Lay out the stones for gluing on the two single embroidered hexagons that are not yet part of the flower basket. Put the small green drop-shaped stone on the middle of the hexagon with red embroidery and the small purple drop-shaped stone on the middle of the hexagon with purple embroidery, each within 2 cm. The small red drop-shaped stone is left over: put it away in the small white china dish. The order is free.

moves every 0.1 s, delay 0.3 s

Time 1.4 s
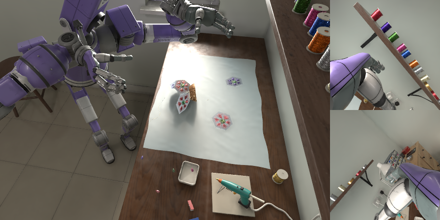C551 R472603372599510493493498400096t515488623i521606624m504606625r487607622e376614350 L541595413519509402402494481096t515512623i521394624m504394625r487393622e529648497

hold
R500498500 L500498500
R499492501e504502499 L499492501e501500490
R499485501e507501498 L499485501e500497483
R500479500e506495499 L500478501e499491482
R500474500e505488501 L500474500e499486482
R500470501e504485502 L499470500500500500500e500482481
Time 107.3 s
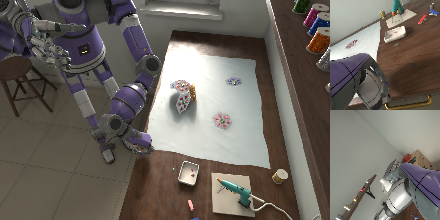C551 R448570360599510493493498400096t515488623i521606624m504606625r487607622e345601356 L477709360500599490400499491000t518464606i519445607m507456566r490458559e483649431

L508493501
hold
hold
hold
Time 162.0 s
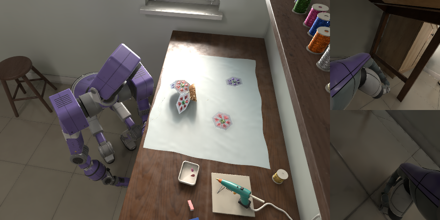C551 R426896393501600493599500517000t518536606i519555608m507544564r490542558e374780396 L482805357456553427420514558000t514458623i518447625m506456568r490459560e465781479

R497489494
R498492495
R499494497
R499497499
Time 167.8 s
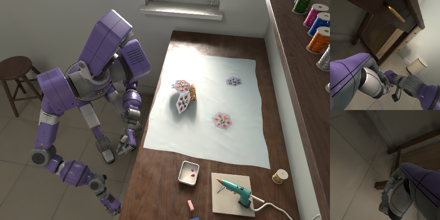C551 R427813326479589459594506465000t518536606i519555608m507544564r490542558e352730374 L437758390430537439430485570000t514458623i518447625m506456568r490459560e442738511

R500480500e502479506 L500480500e500480500
R500478499e502478506 L500478499e499480499
R501479500e502479505 L500479500e499480500
R500480500e502479505 L500480500e499480500
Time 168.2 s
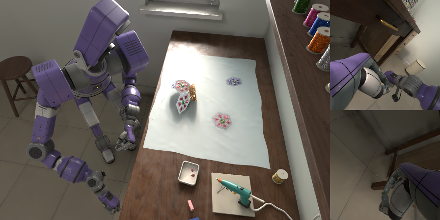C551 R427804326479589459594506465000t518536606i519555608m507544564r490542558e353721376 L437749390430537439430485570000t514458623i518447625m506456568r490459560e442729511

R499479500e501479505 L500480500e499480500
R500478499e501478505 L500478500e499480500
R500479500e502479505 L500479500e500480500
R501479500e501479504 L500479500e499480500
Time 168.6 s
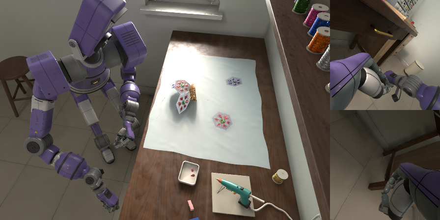C551 R427796326479589459594506465000t518536606i519555608m507544564r490542558e354715378 L437742390430537439430485570000t514458623i518447625m506456568r490459560e442723511

R500478500e501479504 L500479500e499481500
R500479500e501480504 L500479500e499481500
R500481500e501480504 L500480500e499481500
R500479500e501480503 L500479500e499481499
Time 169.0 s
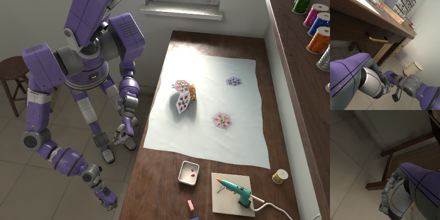C551 R427786326479589459594506465000t518536606i519555608m507544564r490542558e355704380 L437732390430537439430485570000t514458623i518447625m506456568r490459560e441713510

R500477500e500479503 L500477500e498481499
R500478500e500480503 L500478500e499481499
R500480500e501481503 L501479500e499482499
R500479500e500481503 L501479500e499482499
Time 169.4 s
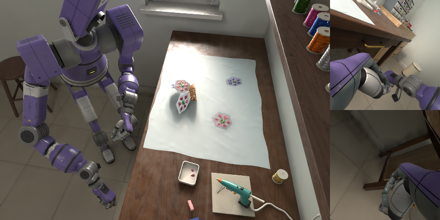C551 R427777326479589459594506465000t518536606i519555608m507544564r490542558e355696381 L437723390430537439430485570000t514458623i518447625m506456568r490459560e441705510

R500480500e501481503 L500480499e499481499
R500480500e501480503 L499479500e499481499
R500478500e500480502 L500478500e499481500
R500478500e500480502 L500478500e499481500
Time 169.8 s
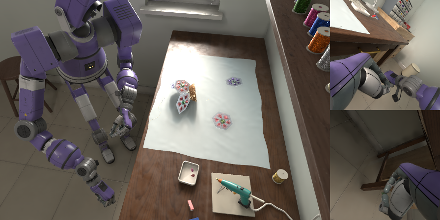C551 R427768326479589459594506465000t518536606i519555608m507544564r490542558e355688383 L437714390430537439430485570000t514458623i518447625m506456568r490459560e440697510

R500478500e500480503 L500479500e499481499
R500479500e501481504 L500479500e499480500
R500480501e501481504 L500480500e499481500
R500481500e502481504 L500480500e500480500
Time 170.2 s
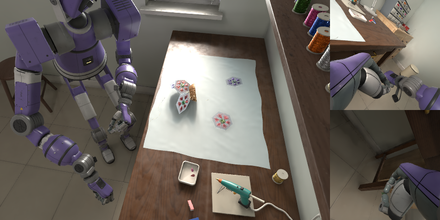C551 R427760326479589459594506465000t518536606i519555608m507544564r490542558e355679384 L437705389430537439430485570000t514458623i518447625m506456568r490459560e440689510

R499484501e504481505 L500484500501500501500e501480501
R499488501e504484505 L500487501e501482501
R500492501e503491504 L499492501e500488501
R500498501501500500500e501498503 Le499496501
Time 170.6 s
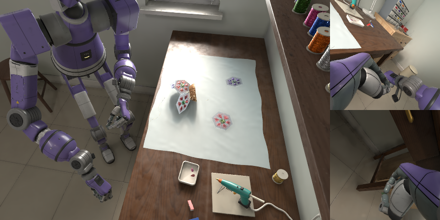C551 R427752326479589459594506465000t518536606i519555608m507544564r490542558e356672385 L437697389430537439430485570000t514458623i518447625m506456568r490459560e440681510

R499499500
hold
hold
hold
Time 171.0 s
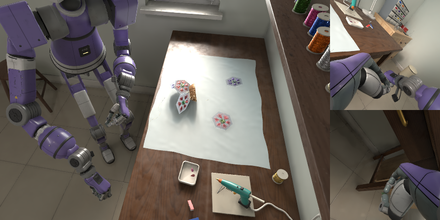C551 R427749327479589460594506465000t518536606i519555608m507544564r490542558e357670387 L437694390430537439431484570000t514458623i518447625m506456568r490459560e440678510

R499493500
R497487500500499500500
R494479500
R493474500501498499500
